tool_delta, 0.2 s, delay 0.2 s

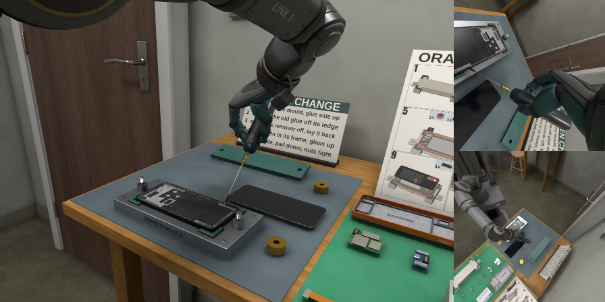R 50 167 538, 21 93 31, -83 0 56, 21, tips 12 21 104, 19 55 105, 5 55 105. Base. Camera 286, 1 34 94, 100 -2 0

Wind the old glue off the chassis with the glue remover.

R499504499500500500485t502517495i499492498m499492497 B500500500
